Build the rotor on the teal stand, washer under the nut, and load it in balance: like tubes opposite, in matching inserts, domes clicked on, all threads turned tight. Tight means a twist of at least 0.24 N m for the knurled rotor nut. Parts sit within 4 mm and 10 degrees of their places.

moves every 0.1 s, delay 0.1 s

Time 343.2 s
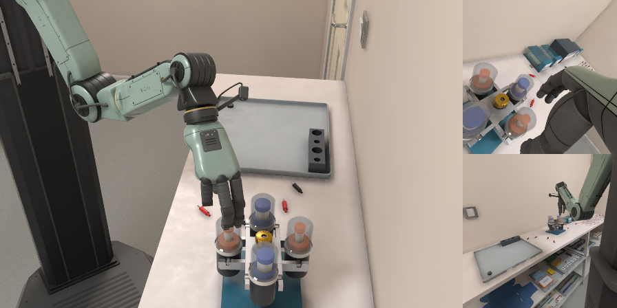C535 R489658441502600499527498404094t519501648i531614650m508614650r487548579e416646514

R479479519t500490500i500509499m500509500
R485486514t500491499i500506499
R492494507
R498499502m500501500
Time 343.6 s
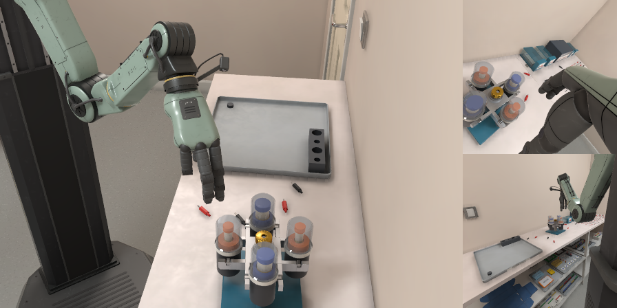C535 R482650448503600499527498404115t519489648i531625649m508624650r487548580e414647516

hold
hold
hold
hold
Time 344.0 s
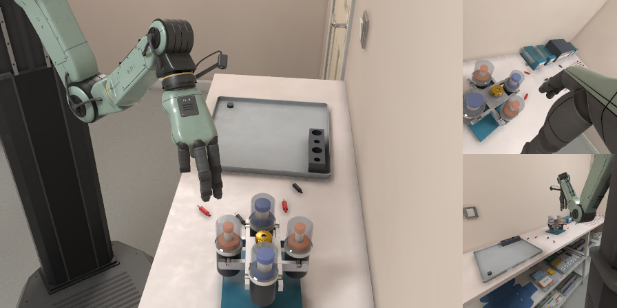C535 R481650448502600499527499404115t519487647i531626649m508625650r487548580e414647516

hold
hold
hold
hold
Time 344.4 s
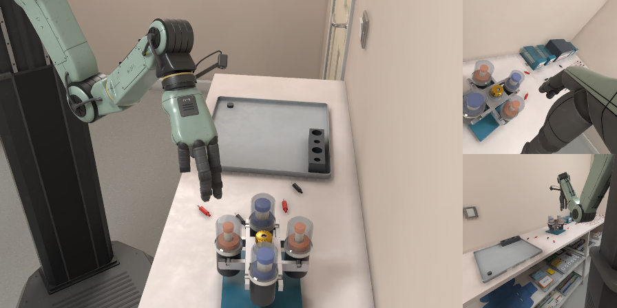C535 R481650448502600499527499404115t519487647i531626649m508625650r487548580e414647516

hold
hold
hold
hold
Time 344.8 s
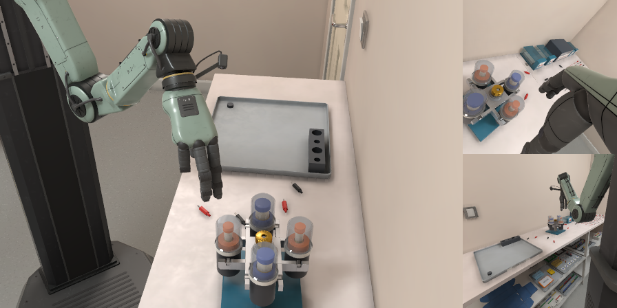C535 R481650448502600499527499404115t519487647i531626649m508625650r487548580e414647516

done
